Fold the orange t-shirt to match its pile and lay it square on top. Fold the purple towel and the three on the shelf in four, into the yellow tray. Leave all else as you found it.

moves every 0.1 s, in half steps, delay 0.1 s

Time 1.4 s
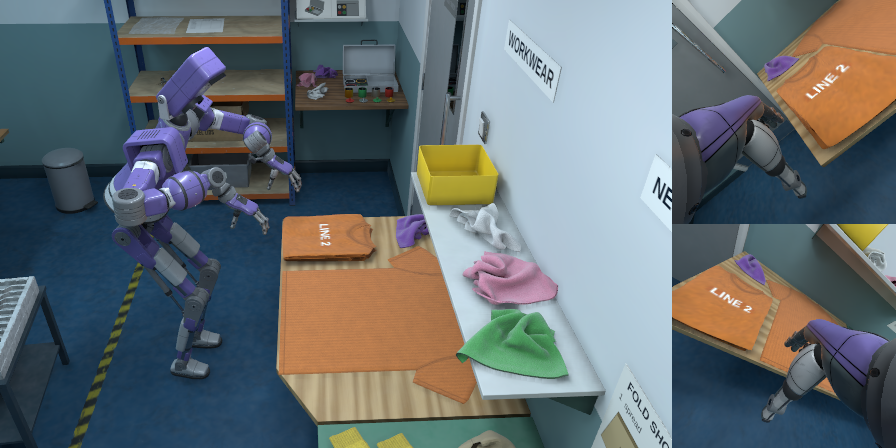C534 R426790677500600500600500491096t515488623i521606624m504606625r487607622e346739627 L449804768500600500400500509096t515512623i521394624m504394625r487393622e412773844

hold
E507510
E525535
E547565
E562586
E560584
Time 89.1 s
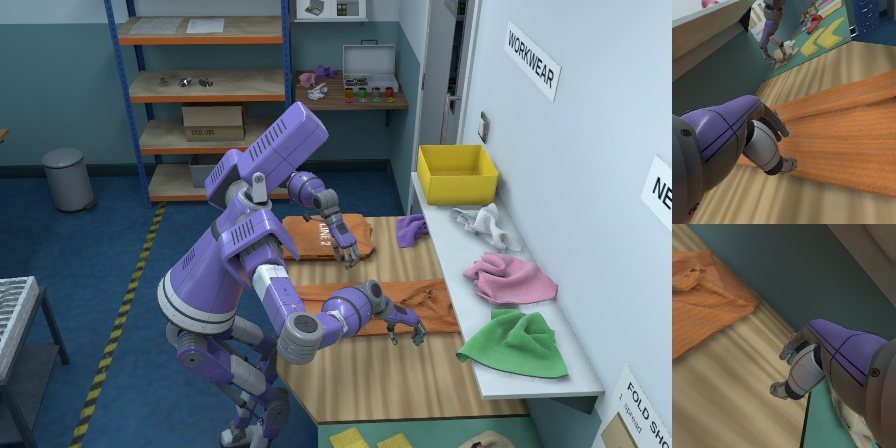C534 R553807557510599493598491517040t515519625i521574625m504574625r487575621e481744496 L512809651508599489444514582036t515479624i521428625m504428625r488428621e443766733

B538517437
B532515447
B524511461
B514507476
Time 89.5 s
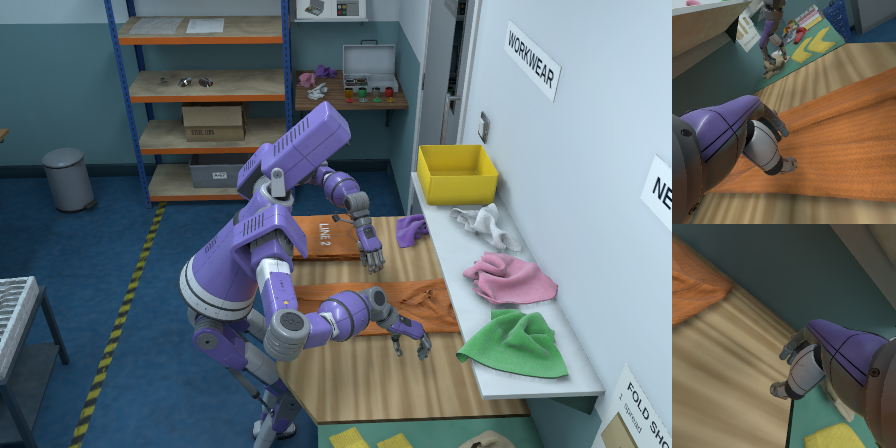C534 R555807546508599491600492499040t515519625i521574625m504574625r487575621e473744498 L531810645505599488459514590036t515479624i521428625m504428625r488428621e480766738

hold
R496498498
hold
hold
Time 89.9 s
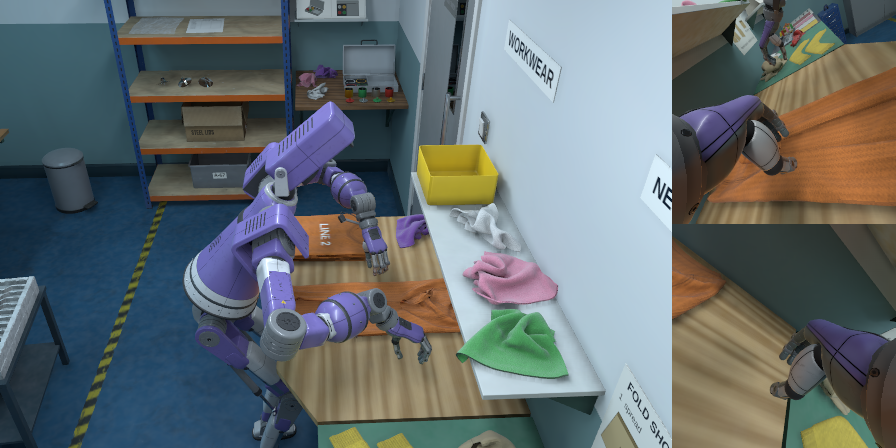C534 R554807544508599491600492496040t515519625i521574625m504574625r487575621e471745499 L534809644505599487462514591036t515479624i521428625m504428625r488428621e488766738

hold
hold
hold
R506504508 L510504502500494500500t500502500i500498500m500498500r500498500
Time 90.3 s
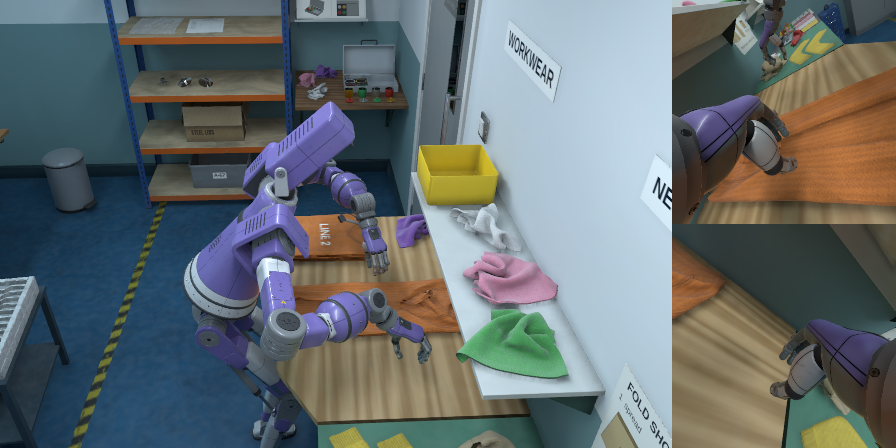C534 R554807544508599491600492496040t515519625i521574625m504574625r487575621e471744499 L534809644505599487462514591036t515479624i521428625m504428625r488428621e488766738

R515508517 L520506507500488500500r500497500
R521512523 L528510507500482500500m500498500r500498500
R523514525502498500500 L532510508500480500500
R525516529 L534512510500478500500
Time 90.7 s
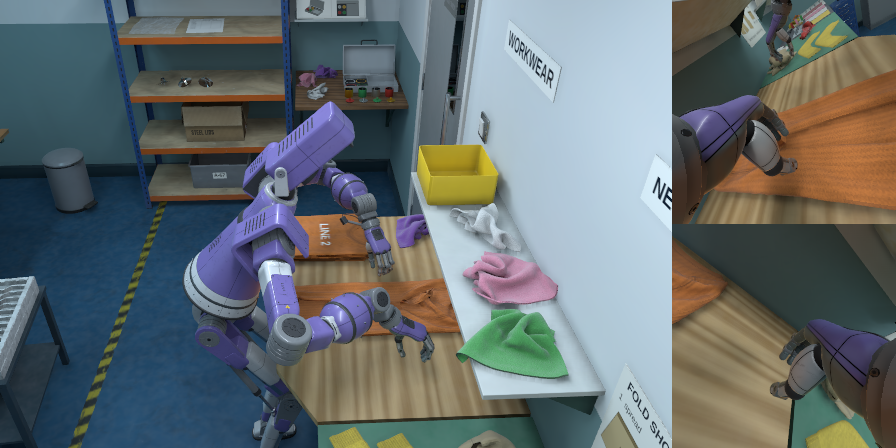C534 R557809547508599491600492496040t515519625i521574625m504574625r487575621e474750500 L538811645506599488453514587039t515480624i521426625m504426625r488425621e488767738

R529516531 L537512512500476500500
R530518537500498498500 L543514512500472498500
R532518540502498498500 L547514512500470498500
R536518542502498500500 L549514512500468500500
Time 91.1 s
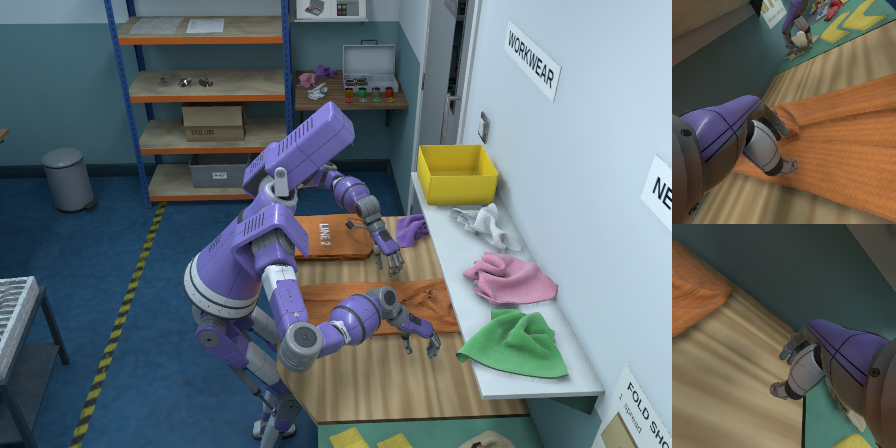C534 R563812554509599492600491498040t515519625i521574625m504574625r487575621e481759504 L546814647509599489438514577040t515480624i521426625m504426625r488425621e489770736

R538518542502498500500 L553514513500468500500
R542518546 L555514513500466500500
R544516548502498498500 L557514513500464498500
R542514548 L559512513500464498500
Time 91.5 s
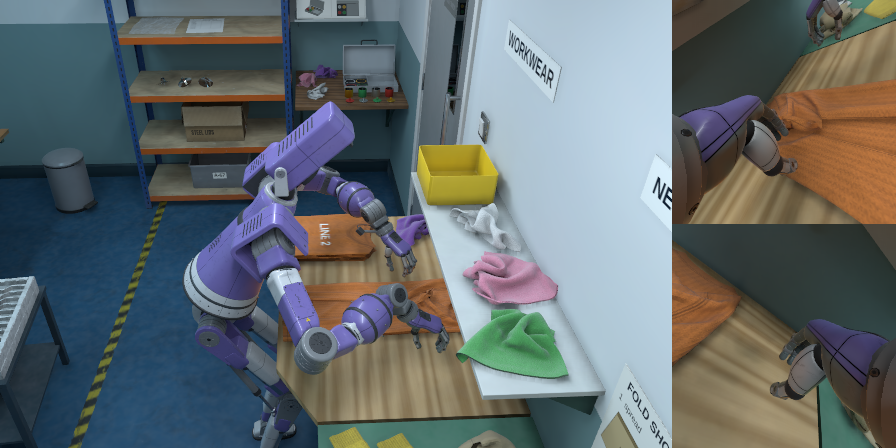C534 R572816563508599494600492499040t515519625i521574625m504574625r487575621e489770511 L557817650510599491422513561040t515480624i521426625m504426625r488425621e491774732

R544514548502496500500 L561512513500464500500
R546512550502496500500 L563510513502468500500e529514469
R548510552504498498500 L566508511502474500500
R547508556504498498500e546516548 L568508511502478500500
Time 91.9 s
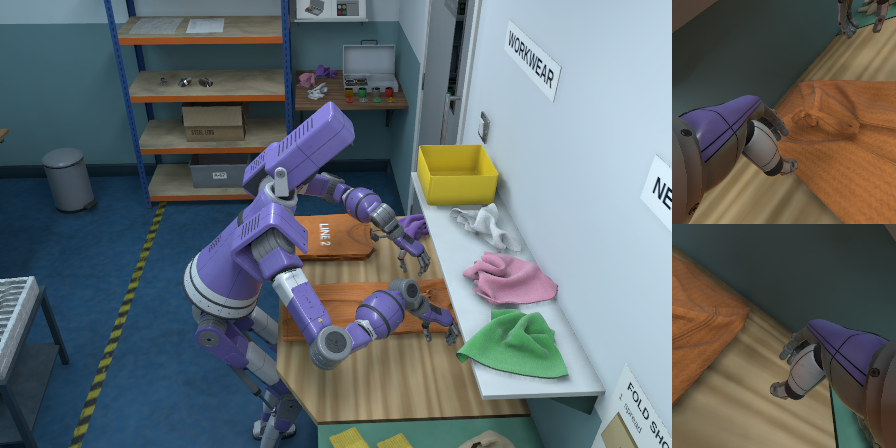C534 R580819572508600495600492501040t515519625i521574625m504574625r487575621e499777520 L569819653512599494410513542040t515480624i521426625m504426625r488425621e496779726

R545506554504496500500 L568506511500478500500
R547504554 L566506511500478502500
R548506552502496498500 L566506511502478502500
R548506548502496498500 L564506509502478500500
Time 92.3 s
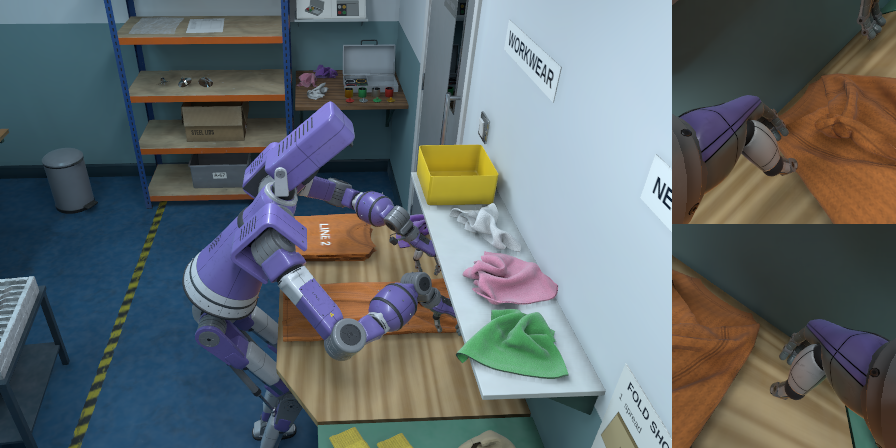C534 R591820585508600498600492503040t515519625i521574625m504574625r487575621e508780530 L585820655511599496404511525040t515480624i521426625m504426625r488425621e503780719

R546506544504498498500 L562506509502478500500
R544506540504498500500 L558506509500480500500
R544508536 L556506507500482500500
R545508532 L552508506500486500500
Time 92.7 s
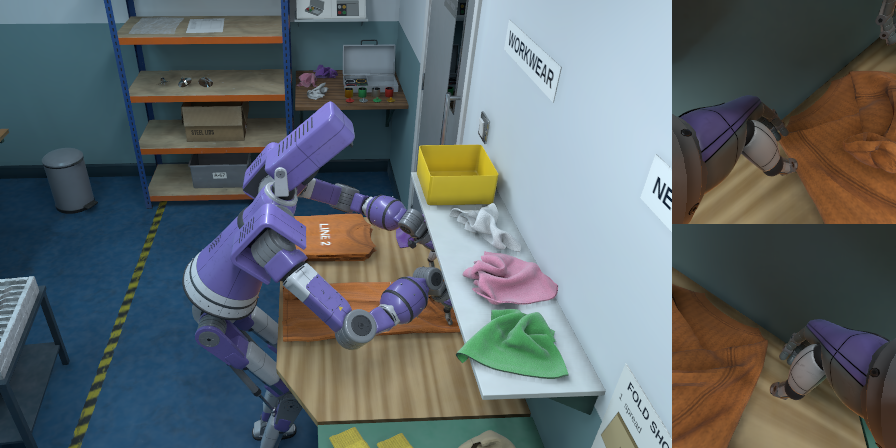C534 R601822594508600500600492505040t515519625i521574625m504574625r487575621e515781541 L597822657510599498401510510040t515480624i521426625m504426625r488425621e509781710

R543508528 L548508504500490502500e528486467
R541506524 L544506506500490502500
R539506522500500500500 L540506504502492502500
R535508520 L536508504502492500500
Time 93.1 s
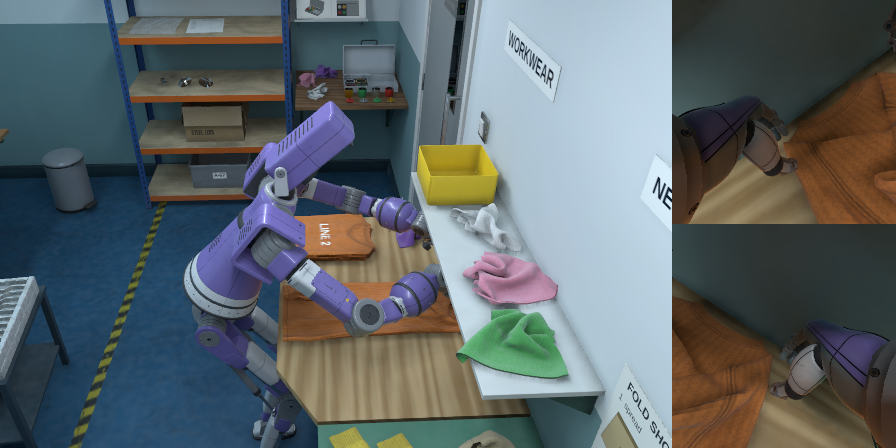C534 R610823600508600500600492505040t515519625i521574625m504574625r487575621e521780551 L607823659508600499400508502040t515480624i521426625m504426625r488425621e515778703

R533506518 L534506504500492500500
R529506513500500500500 L530508503500494500500
R529504511 L528506501500494500500
R524506509 L522504503500494500500
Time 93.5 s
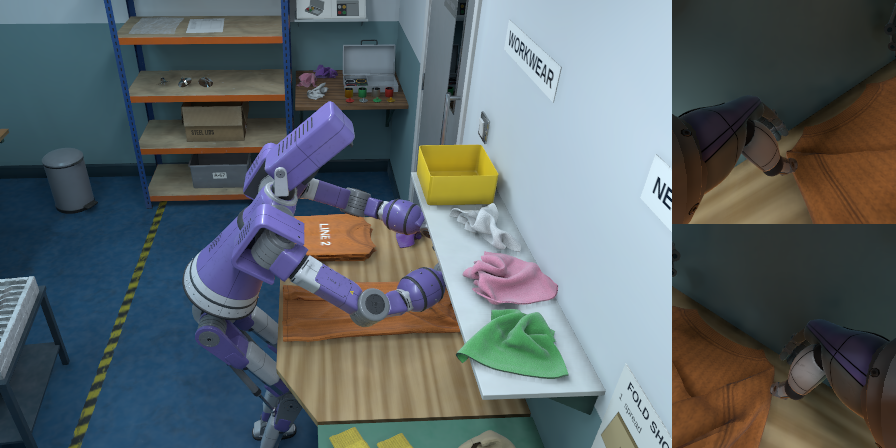C534 R616825603507600500600493505040t515519625i521574625m504574625r487575621e525778559 L614825659507600500400507498040t515480624i521426625m504426625r488425621e519777696

R520504507 L518504503500496500500
R512502505
L504500500
hold
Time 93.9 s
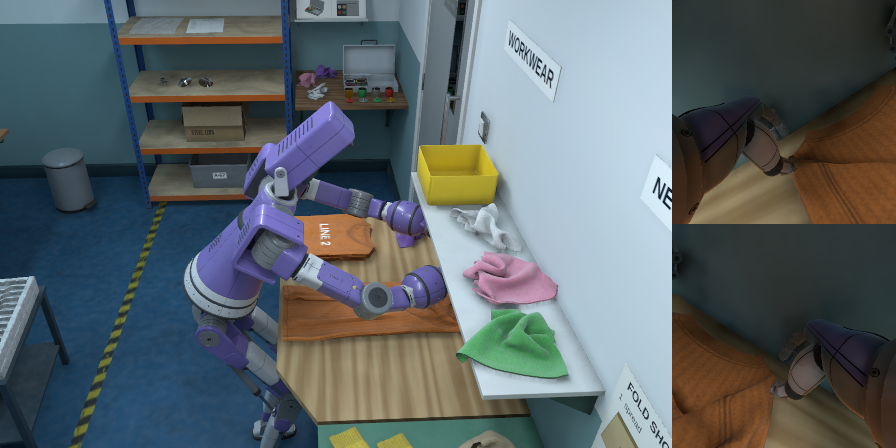C534 R620826605507600501600493505040t515519625i521574625m504574625r487575621e527776564 L617826660507600500400507495040t515480624i521426625m504426625r488425621e521775692

hold
R500508500500500502500 L500508500500500502500
R502518502 L500518500
R504526502500500504500 L502526498500500504500
R502530502500500504500 L502530498500500504500
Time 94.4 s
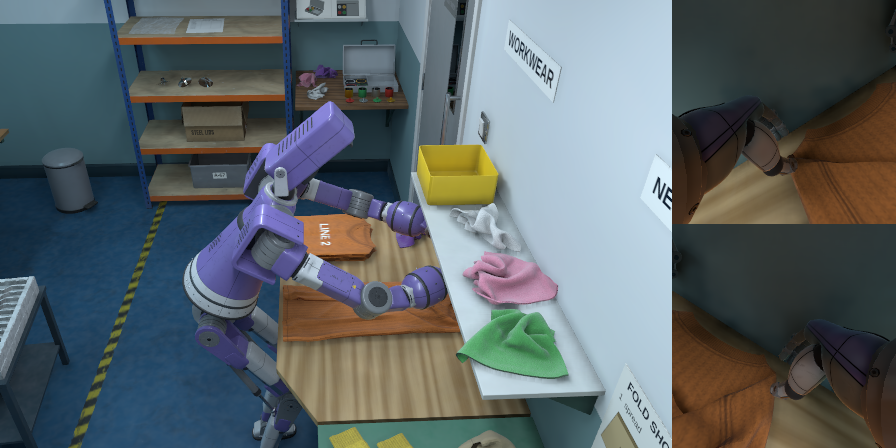C534 R620827605506600501600494505040t515519625i521574625m504574625r487575621e527776565 L617827660506600500400506495040t515480624i521426625m504426625r488425621e522775691

R502530504500500504500 L502530498500500504500
R502532504500500504500 L500532498500500504500
R502526504500500504500 L500526498500500504500
R502520502 L502522500
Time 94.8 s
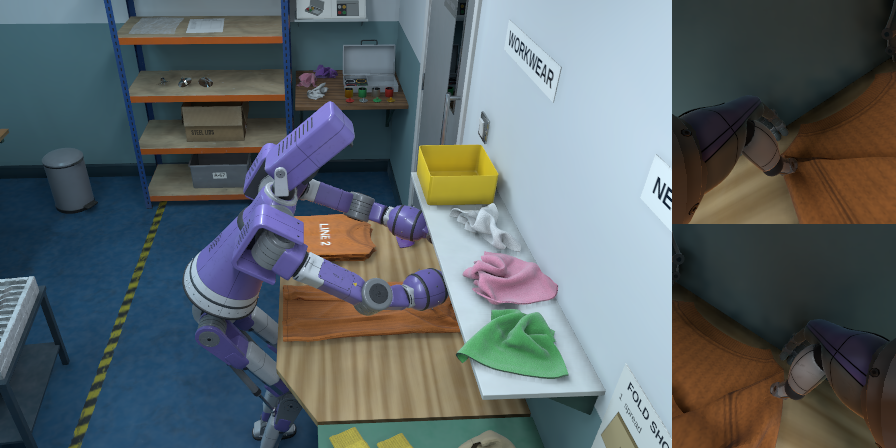C534 R620834606503600500600497505040t515519625i521574625m504574625r487575621e528776570 L617834659503600500400503495040t515480624i521426625m504426625r488425621e522776687

R502510500 L502510500
L500508500
Rt501501500
hold
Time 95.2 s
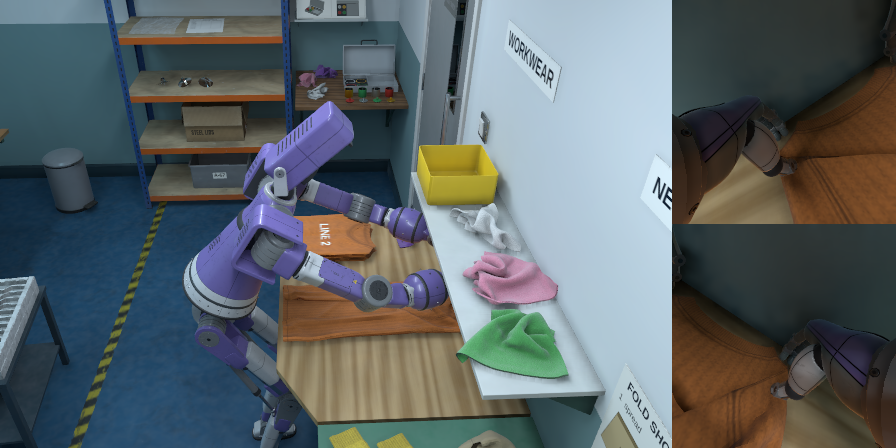C534 R620836606502600500600498505040t514519625i521574625m504574625r487575621e528776572 L617836659502600500400502495040t514481624i521426625m504426625r488425621e523776685

Rt501504500i500498500m500497500r500498500 Lt501497500i500502500m500503500r500503500
R500506500t501506500i500495500m500495500r500496500 L498508502t501495500i500504500m500505500r500505500
Rm500495500r500496500 Li500504500m500505500r500505500
R498506498t501505500i500495500m500495500r500496500 L498508502t501495500i500504500m500505500r500505500
R498506498t501505500i500495500m500495500r500496500 L498508502i500504500m500505500r500505500
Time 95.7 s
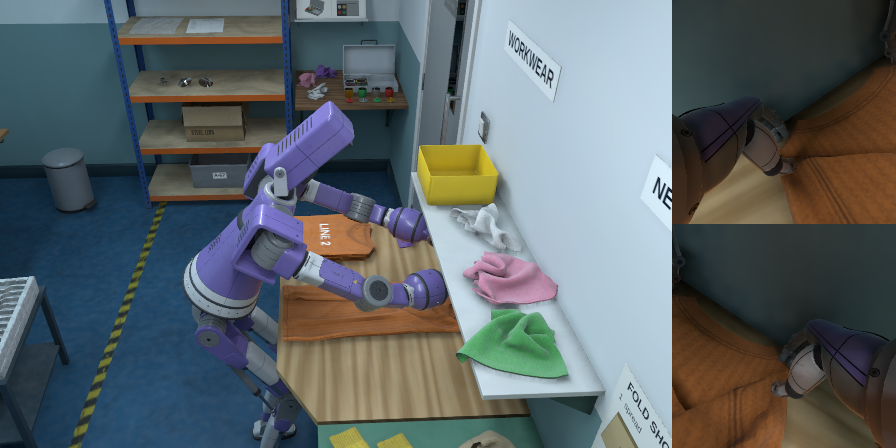C534 R620836606502600500600498505033t514522625i521570625m504570625r487572621e528776572 L617836659502600500400502495035t514479624i521429625m504430625r488430621e523776685

R498506498t500505500i500495500m500495500r500496500 L496508502t501495500i500504500m500505500r500505500
R498508498t500506500i500495500m500494500r500496500 Li500504500m500505500r500505500
R498508498t500506500i500495500m500494500r500496500 L498508502t501495500i500504500m500505500r500505500
R496508498t500507500i500495500m500494500r500496500 L498508500t501495500i500504500m500505500r500505500
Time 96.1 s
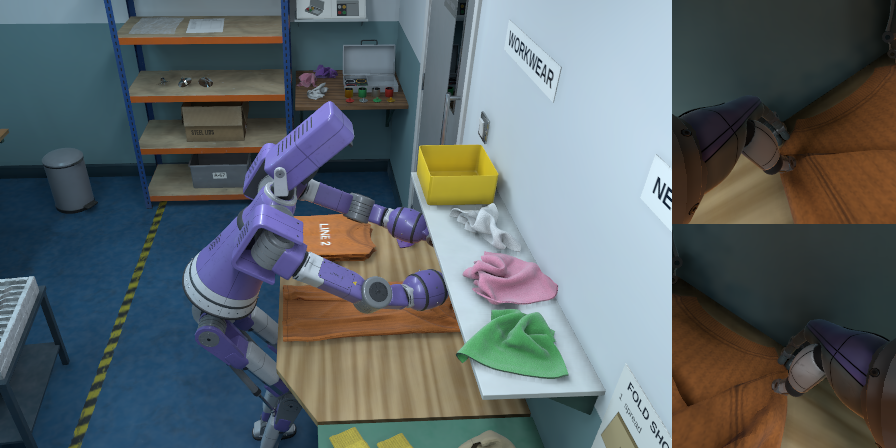C534 R620836606502600500600498505025t515525625i521565625m504565626r487568621e528777571 L616836659502600500400502495027t514477624i521434625m504435625r488435621e522777686

Rt500507499i500495500m500494499r500496500 L496508500t501494500i500505500m500505500r500505500
R498508498t500508499i500495500m500494499r500496500 Lt501494500i500505500m500505500r500505500
R498508498t500507499i500495500m500494500r500496500 L498508502t501494500i500505500m500505500r500505500
R496508498t500506500i500495500m500495500r500496500 L498508502t501494500i500505500m500505500r500505500
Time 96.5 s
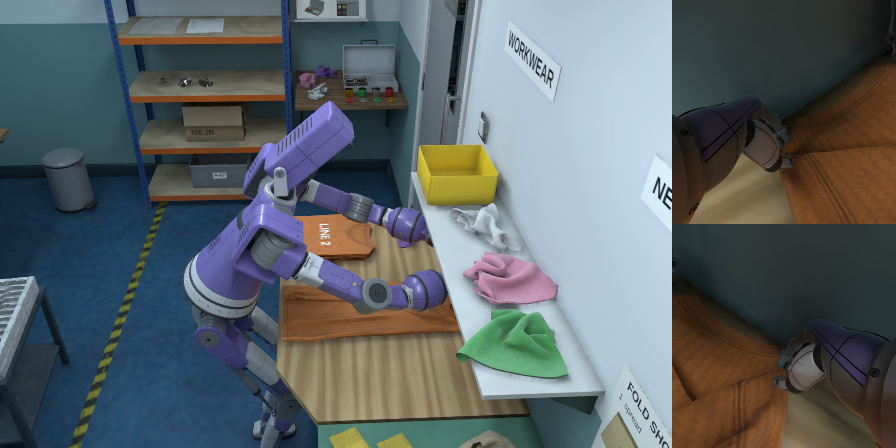C534 R619836606502600500600498505013t515530625i521559625m504557625r487563621e527777570 L616836659502600500400502495018t514473625i521439625m504442625r488441622e522777687

Rt500506500i500494500m500495500r500496500 L496508502t501493500i500505500m500505500r500505500
R498506498t500506500i500494500m500494500r500496500 Lt501493500i500505500m500505500r500505500
R498508498t501507500i500493499m501494500r500496500 L498510502t501493500i500505500m500506500r500505500
R498508498t501508499i500494498r500496500 L498510502t501492500i500506500r500505500
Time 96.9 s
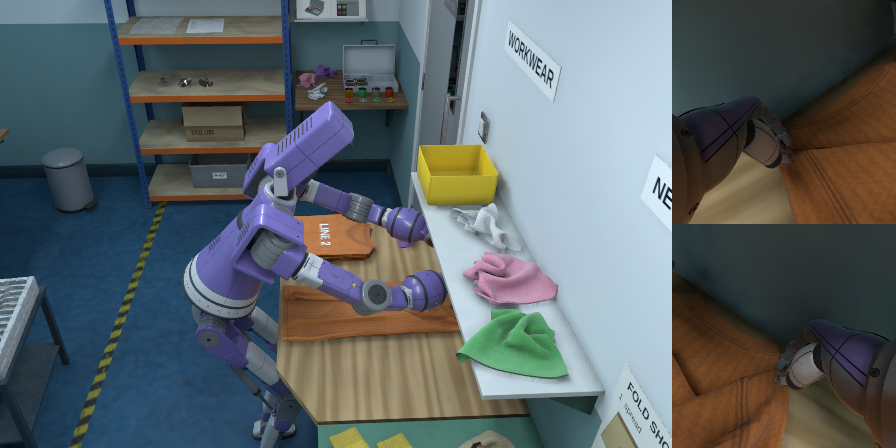C534 R618836606502600500600498505003t514535625i521553626m503551626r487558621e527778569 L615835659502600500400502495006t514468625i521445626m504448626r488448622e521777688

Ri500496499r500494500 Lt501495499i500506499
Rt502521492i498488495m500494496r500492500 Lt502488496i500506498m500504498
Rt505535483i497479490m501489493 Lt503472488i499513494m501509495
Rt507544474i496473486m501487492 Lt506460479i498520489m502513492
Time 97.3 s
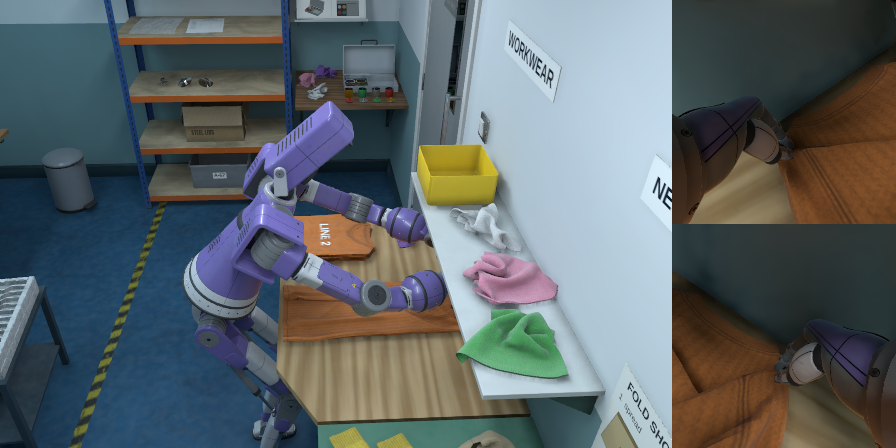C534 R618835606503600500600497505000t514538626i522551626m504547626r487550622e527778569 L615835659502600500400502495000t514463625i521452625m504452626r488453622e521778688

Rt508542475 Lt506458477i496521489m502514492
Rt508539477m502492495 Li495519490
R498502498t506531480m501491494 L498504502t507466479i496522488
R498494498500500498500m501491495 L496496502500498498500t508466479i497522488
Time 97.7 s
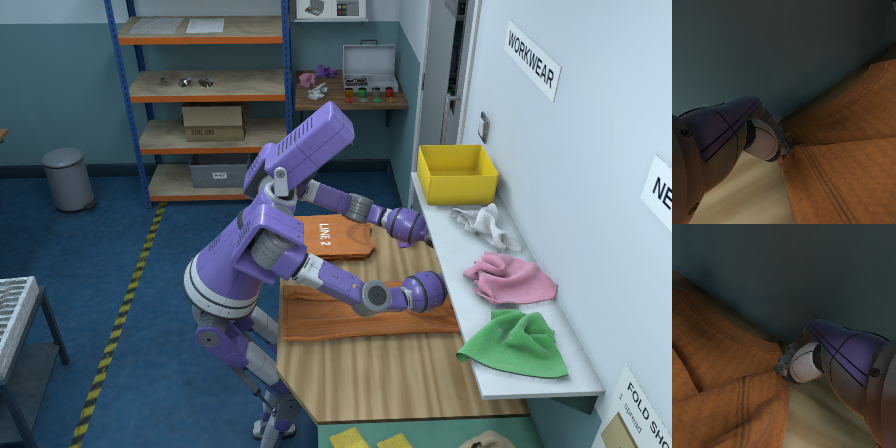C534 R618836606502600500600498505000t514550621i522548625m504544623r487547621e527778569 L615836659502600500400502495000t512453622i521454624m503454625r488453622e521778688

R496486498500500494500e497502476 L496486502500498494500
R494474498500500490500 L494474500500500490500
R490464498501500486500 L490464500501500486500e486502537
R486456499501500482500 L486456499501500482500e482504545
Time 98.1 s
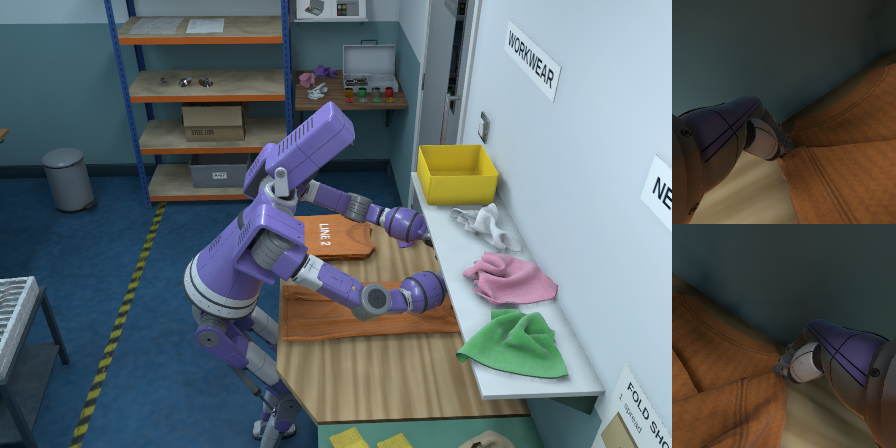C534 R618833605506600500600494505000t514551621i522548625m504544624r487547621e526779565 L614833659506600500400506495000t513452622i521454624m503454625r488453622e520779692

R478452499501500478500 L480450499501500478500
R468448496501500472500m501490494 L468448498501500472500
R458442496502500466500 L458442498502500466500
R452444496502500468500t501491503i499502500m500506501r500504500 L452446496502500466500t502506502i500496501m501496500r500496500
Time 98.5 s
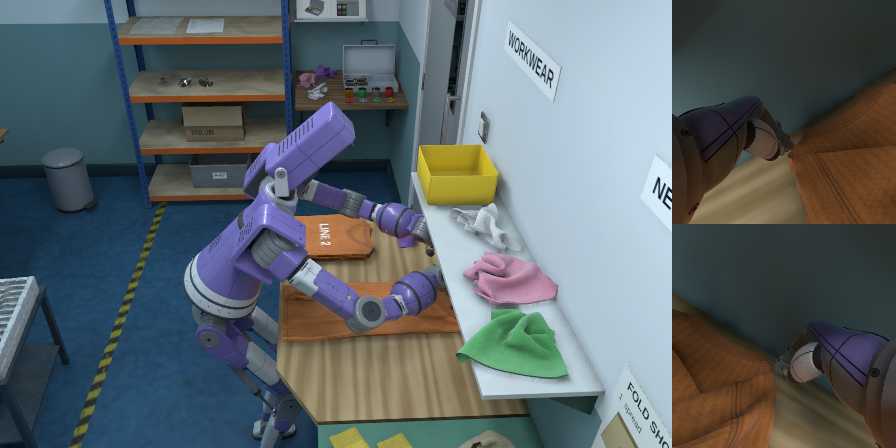C534 R614823605523597501597477505000t514551621i522548625m504544624r487547621e521782554 L611823659522597501403522495000t513452622i521454624m503454625r488453622e514781702

R450448496503500470500 L452448496501500470500
R456456496503500474500t500496501i499499500m499504501 L456456498501500476500t501506502i500497501m500496501
R464468496501500482500t500506497i499490497m499501500e475506471 L464468498501500482500t502490495i499509496m500502498
R480482499t500500499i499493498m499502501 L480484499t502494497i500507497m499501499
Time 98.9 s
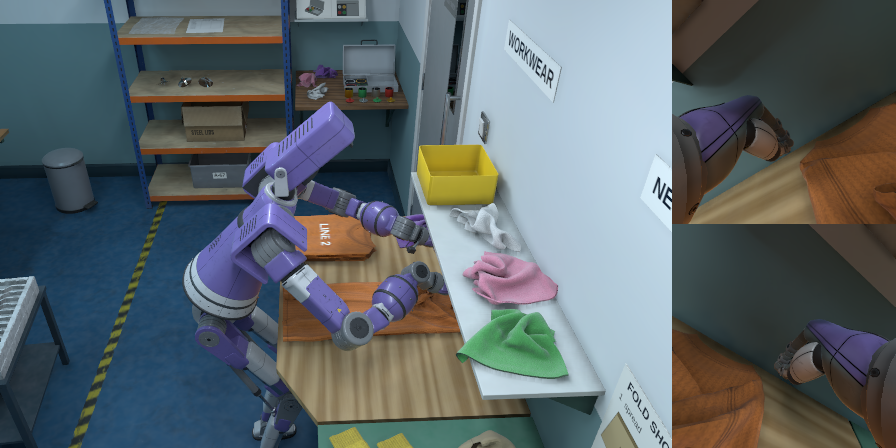C534 R605813604542591502591458504000t515549621i523553626m504546623r487550621e512787544 L602813658541591502409541495000t514454623i522448626m504451625r488450622e506786710

R494496500500500498500t499494501i499497499m499504502 L494494500t501502500i500502499m499499500
R502504500500500500500t499493501i499500500
Rt499495501i500499500 Li499501500
hold
